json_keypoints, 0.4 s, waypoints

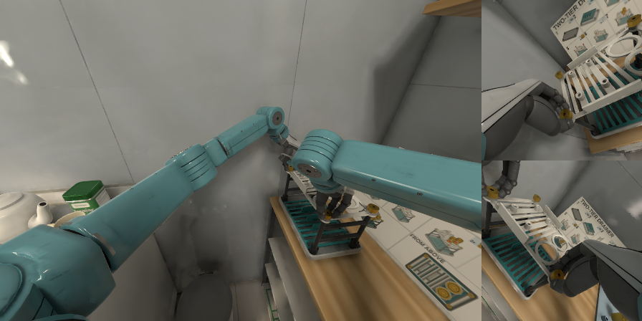R 558 28 186, 0 0 -100, 81 -58 0, 16, tips 15 31 124, 23 62 125, 6 61 125. L 729 184 186, 0 0 -100, -84 54 0, 17, tips 15 -31 124, 24 -63 125, 6 -62 125. Base. Head 34 29. Camera 186 50 508, 73 48 -49, 55 -83 0
{"right": {"points": [558.1, 28.5, 305.6, 543.0, 38.8, 185.6, 572.4, 17.8, 185.6], "thumb": [15.1, 30.5, 124.2], "index": [23.5, 62.0, 125.1], "middle": [5.7, 61.3, 125.0]}, "left": {"points": [729.2, 183.3, 306.0, 713.5, 193.4, 186.1, 744.2, 173.7, 186.0], "thumb": [15.5, -30.8, 124.3], "index": [24.2, -62.8, 125.0], "middle": [6.1, -61.7, 125.1]}, "base": [0.0, 0.0, 0.000], "head": [0.588, 0.511]}

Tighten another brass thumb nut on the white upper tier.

{"right": {"points": [559.5, 28.3, 307.0, 544.7, 38.2, 187.0, 573.4, 18.1, 187.0], "thumb": [15.0, 29.5, 124.2]}, "left": {"points": [729.3, 183.4, 306.6, 713.8, 193.2, 186.7, 744.2, 174.2, 186.5], "thumb": [15.5, -29.9, 124.2], "index": [24.3, -63.0, 125.0], "middle": [6.1, -61.9, 125.1]}, "base": [0.0, -0.1, 0.000]}
